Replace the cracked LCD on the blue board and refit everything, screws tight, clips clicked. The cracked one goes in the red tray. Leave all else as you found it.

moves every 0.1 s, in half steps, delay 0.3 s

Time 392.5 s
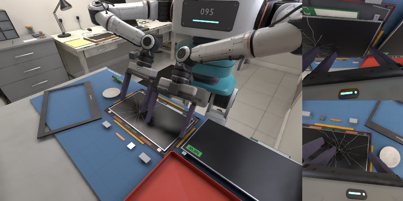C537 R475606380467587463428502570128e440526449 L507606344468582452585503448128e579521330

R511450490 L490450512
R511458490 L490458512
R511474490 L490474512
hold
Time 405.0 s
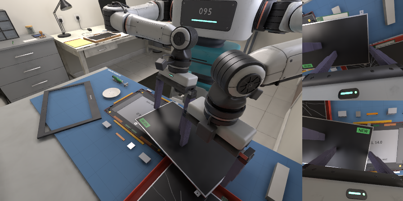C537 R509599354486598485441504581128e460526416 L528599310498600502559503419128e601517321

R452502547500490500500 L451504578504490501500e451492513
R452502547498490500500 L451504578504490499500
R452500547498490500500 L449502578504490499500
R452500547498490500500 L449502578504490501500
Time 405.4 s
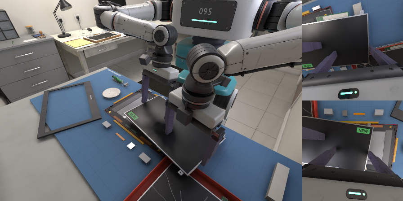C537 R497600367487598485436504577128e449527430 L519600324498600502565503424128e593517323

R454502547498490500500 L451506578502490502500
R458506543500490500500 L454508573502492502500
R475514524 L467516551504494501500
R493520505498496500500 L482522529
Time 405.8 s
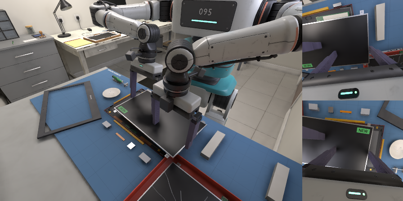C537 R485601379488598483431504572128e442527447 L510602338498600502570503428128e582517326

R503516493 L490518518
R507508493 L490508516
hold
R507498491 L492500513
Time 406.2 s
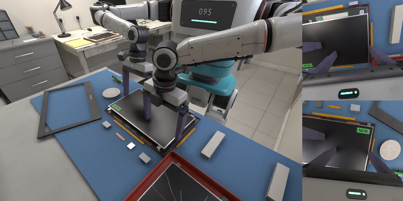C537 R479605385489598484428504570128e440529454 L506606345498600502572503431128e578519328

L492498513
hold
hold
R509498491496498501500 L494498513500498502500
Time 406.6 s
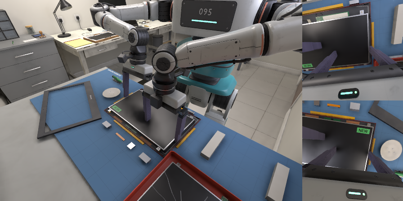C537 R479606385489598484428503570128e440529454 L505607345498600502572503431128e578520328

R509500491 L496500513501498504500
R509502491496496501500 L494502513501498504500
R509502491 L494502513
R509504491 L492502513
R509502491 L492502511
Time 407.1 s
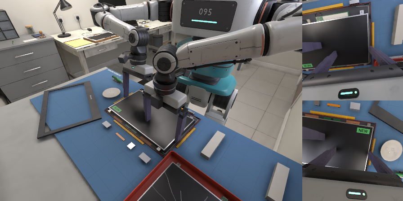C537 R479607385488598483428503569128e440530454 L506607345497600502572503431128e578519328

hold
hold
R503498495 L495498509
R500498500 L499498504
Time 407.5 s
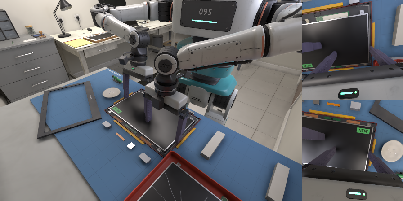C537 R479608385488598483428503569128e440530454 L506608345497600501573503431128e578520328

R496496503 L502496502
R493496505 L506494497
R495498505
R498498502
hold
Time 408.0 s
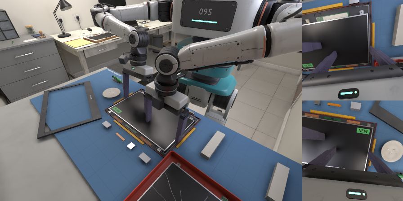C537 R478607385488598482427504568128e440530456 L506608345496600502573504431128e580520327

hold
R498470502
R494438503 L500496500
R473424512 L501470504500498500500
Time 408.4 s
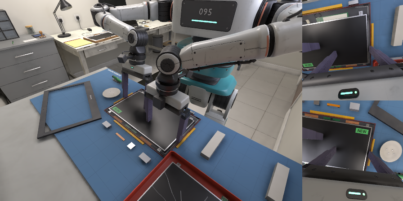C537 R478607386489598482427504568128e439530456 L507608345496600502573504432128e580520327

R451424525e496462555 L496444513504494499460
R434428534e497464575 L485448537510484499460
R425436539 L474464558516474498460
R419444542504502499500 L470478569520470497500
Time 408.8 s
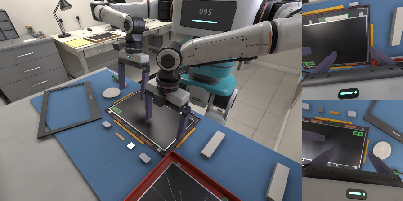C537 R472592388489598481427505568128e439523464 L507601346496600503574505433128e580517327

R416452545508502497460 L466482574520470499460e474498514
R412466549509500495460 L468486573520470499460
R409480554513500492460 L468484571520468499460
R409492556517502491500 L468484571520468499460
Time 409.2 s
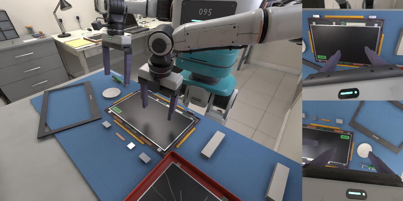C537 R455579397490598483427504569128e439519480 L500595360495599516587512451088e575516330

R413498555519502491460 L466484570520470499460
R428500547515500492460 L465488568520470499460
R446500534511500494460 L463492568520470499476
R472500518508500499460 L463494568520468499500
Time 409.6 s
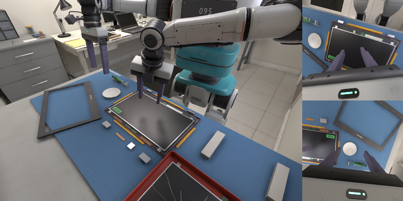C537 R436577409497600495428502569088e441520487 L493592375491595528596516475044e570517333

R493502505502500502478 L461498566518468501500e478506515
L461502566518470501500
R500500500500500500500 L459504565520470499500
L457508563520468499500
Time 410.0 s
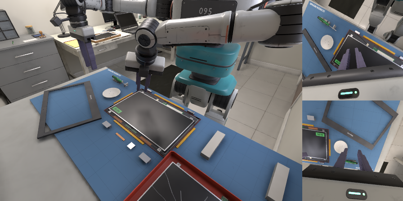C537 R428577414500600500428501569036e441521487 L485591390484591539599517501020e565519336

L456512561520468499500
L457514563520470501500
L455514563520470501500
L454514559520468499500
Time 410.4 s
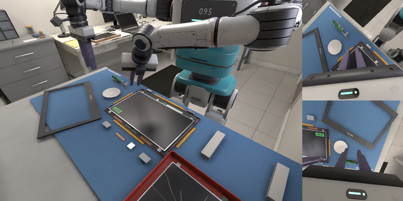C537 R428577414501600500428501569036e441521487 L475592404474585547595514527020e559523340

L454516559518468499500
L454514559518468499500
L456514557518470499500e473502534
L464512546516476500500
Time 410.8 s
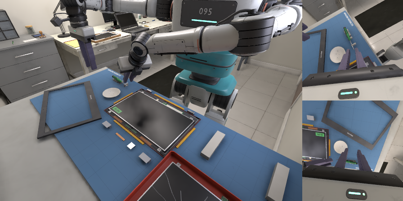C537 R428577414500600500428500569036e441521487 L465596418463577552586508550020e554527346

L474508532512482500500
L486504516506490501500
hold
hold
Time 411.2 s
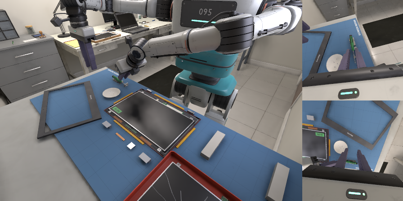C537 R428577414500600500428501569036e441521487 L457598428454572553575500566020e549528353

hold
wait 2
L502516500
L502530500
L502534500
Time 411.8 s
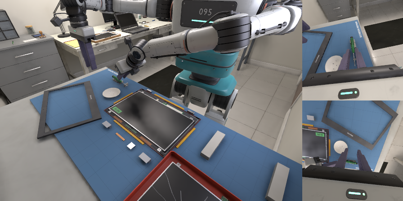C537 R428577414500600500428501569036e441521487 L457598429453571553575500567020e548528353

L502528498
L502518498
hold
hold
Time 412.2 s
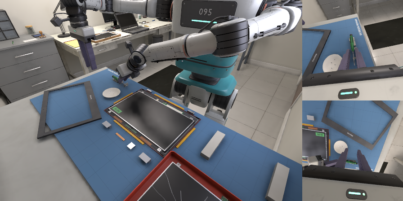C537 R428577414500600500428501569036e441521487 L457604428453571553575500566020e548532354

L500500500500500500480
hold
hold
hold
hold
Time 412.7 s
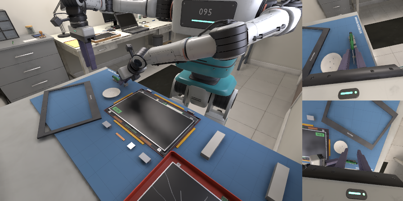C537 R428577414500600500428501569036e441521487 L457606428453571553575500566013e548533354

hold
hold
hold
L502472498500500502500
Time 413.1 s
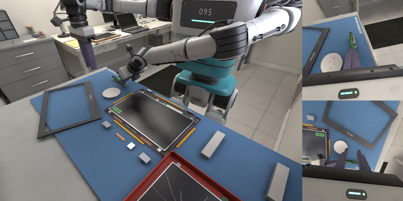C537 R428577414500600500428501569036e441521487 L457606428453571553575500566001e548533354

L505444489505500503500
L515442462512500510500
R504498497 L527454433521500517500
R522486483493502493500 L533462418527502522500
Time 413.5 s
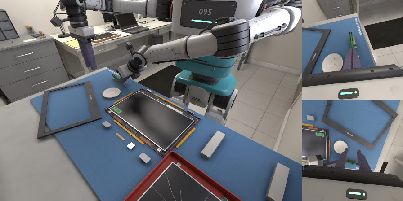C537 R428577414500600500428501569036e441521487 L458600427452570553575500567001e550530351

R545472465484504486500e500492500 L535466418528502524500
R560462455479506481500e503486506 L535468418527502522500
R569456450476504477500e503490506 L537468418527502522500
R573452447474504475500 L536470414528502524500
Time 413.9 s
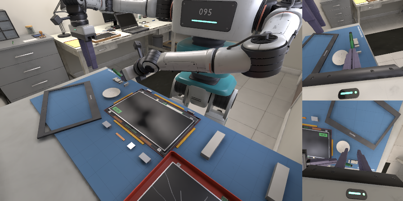C537 R433574410505600494429508570036e441521487 L464591411443551564575500566001e569543335

R573450445474506475500 L536466414528502524500
R571452447474506475500 L536468416527502522500
R571452445474504475500 L536466416527500522500
R571452447474504475500 L536466416526500525500
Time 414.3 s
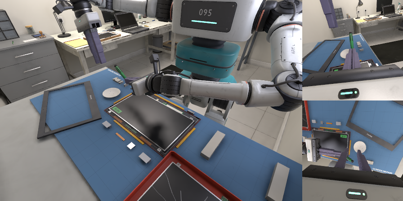C537 R449563399522594475435533569036e441519488 L472583392437527573576500565001e589563332

R567452450474504475500 L535468418526502523500
R555460460479504481500 L529474433521502517500
R538472470484504486500 L519482453516500514500e503506508
R520484485491502491500 L511490476e501500504
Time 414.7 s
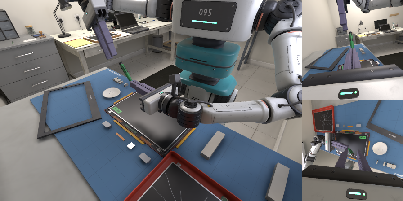C537 R464553387536583457446556562036e441520488 L481576374435501576576500565001e598573336

R506496497
hold
hold
R510520486
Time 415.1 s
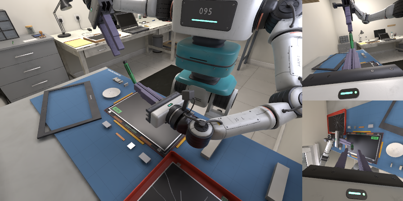C537 R470549383541577451451564559036e441520488 L484574367435491576576500565001e599574337

R522540473
R531554465500498500500
R531556463
R531558463
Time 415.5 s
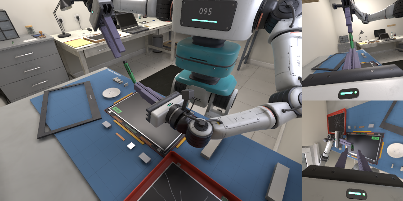C537 R472553381541577451451564559036e440521486 L484574367435492576576500565001e599574337

R529554465
R524542472
R516530482
R509516493
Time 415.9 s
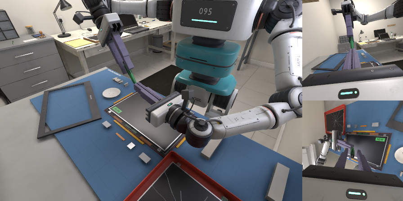C537 R479566373542577451450564558036e439524479 L483574367435492576576500565001e599574337

R502504498
hold
R500500500500498500464
Re500490502
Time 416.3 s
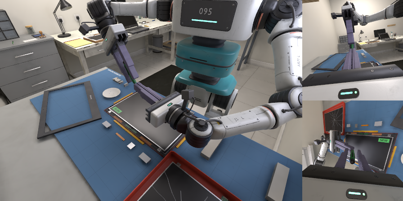C537 R481570370542577451450564558036e439525477 L483574367435492576576500565001e599574337

R500500500500500500500
hold
hold
hold
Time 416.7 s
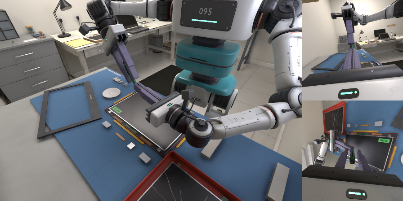C537 R481570370542577451450564558027e439524477 L484574367435492576576500565001e599574337

hold
hold
L500500500500500500519
hold
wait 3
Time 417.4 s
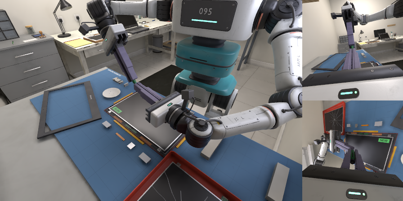C537 R481570370542577451450564558013e439524477 L483574367435492576576500565003e599574337

hold
L512498486
L535496461
R495498505505504503500 L556498441493504497496
R484500516511510506500 L567502432485508492500
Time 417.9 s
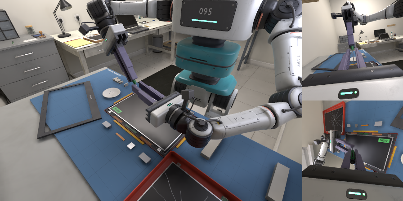C537 R481570370542577451450564558013e439524477 L484574367435492576576500565020e600573336

R474500528520514509500 L565506436476510487500
R466500533524516511500 L559512447471510484500
R465500535526518512500 L552514454469512484500
R465500537526518512500 L550516456469514484500
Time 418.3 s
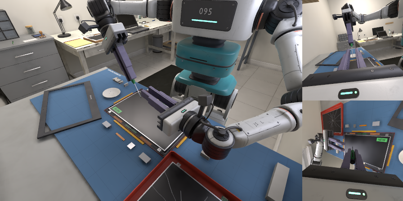C537 R479570372537581454451559564013e439522477 L496574354438500578578502562016e607567331

R465500539526518514500 L548516457467512483500
R465498539526520514500 L548516457467512483500
R465498537526520512500 L550514456467512483500
R465498537526518512500 L550516456467512483500
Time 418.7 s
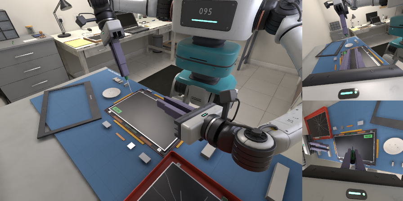C537 R471570380524591466456541580013e439517476 L508577344446526580584505554016e610556325

R465502539526518512500 L550514454469512482500
R464504542526520512500 L550514452469514482500e498452488
R460514544524518513500 L550514452467514483500e501454490
R456530545522514511500 L550514452467512483500
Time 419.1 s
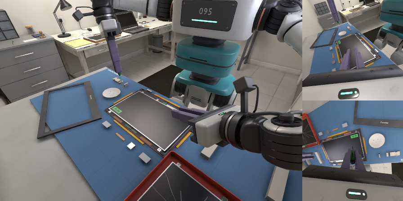C537 R463569389511598482466520592013e439514473 L519580334458552575589506545016e611547322

R459544538515510508500 L552514452467512483500
R466552529e499514520 L551512450467512485500
R473550522502502502500 L544510457472510486500
R479544519 L536506467478508487500
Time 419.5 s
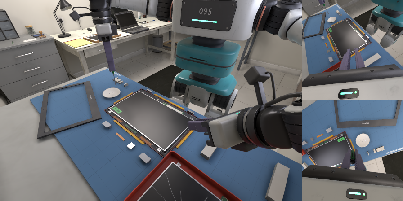C537 R454574398501600498477502597013e439514473 L530583324473573563593504535016e612539320

R486532512 L523506476486506490500
R492514503 L508502489
R498504500
hold
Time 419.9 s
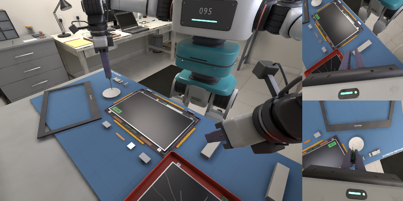C537 R449584403500600501479499598013e439518478 L539585315485586549596500528016e613534320

hold
R500498500
hold
R502496500
hold
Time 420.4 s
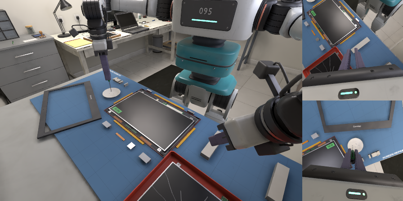C537 R448585403500600500479500598013e439518478 L539585314486586549596500527016e613534320

hold
hold
R500514498
R498526498
R498524500
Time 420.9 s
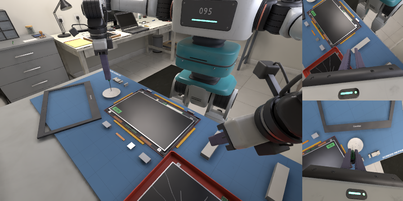C537 R448585403500600500479500598013e439518478 L539585314486586549596500527016e613534320

R500516500 L500500500498500500500
R500508500
R500500500
R500488500
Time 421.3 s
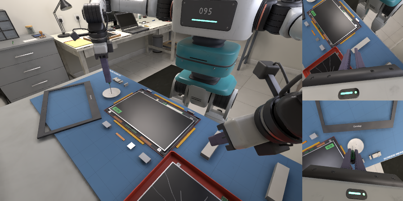C537 R448589403500600500479500598013e439519477 L539585315486586548596500527016e613534320

R500476500
R500464500
R500460500
R500474500
